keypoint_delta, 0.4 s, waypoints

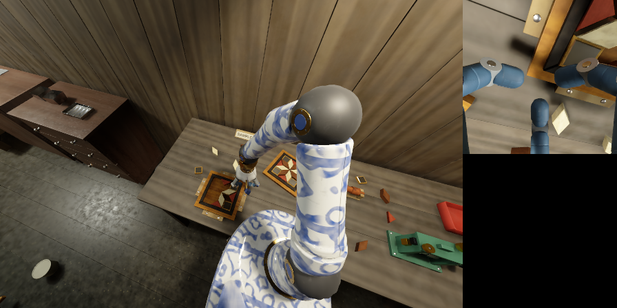R 62 720 321, -1 100 1, -87 -1 49, 31, tips 0 -24 132, 20 11 132, -20 12 132. Base. Camera 1583, 0 83 56, 100 0 0

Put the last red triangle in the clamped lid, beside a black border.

R654490498493500494513501506t500500500i500500500m500500500
